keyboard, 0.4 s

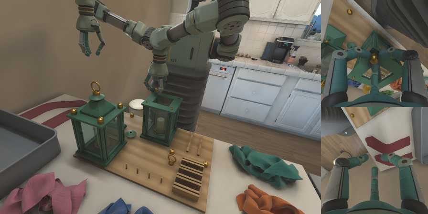R -307 169 753, 0 100 0, -98 0 -22, 34, tips 0 -25 146, 22 13 146, -22 13 146. L 10 320 699, 0 100 0, 68 0 74, 22, tips 0 20 132, 16 -9 132, -17 -9 132. Base. Camera 530, 5 50 87, 100 -9 0

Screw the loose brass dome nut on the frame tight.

L> r1 s1 q45 z2 thumb 0 1 1 middle -2 -2 1
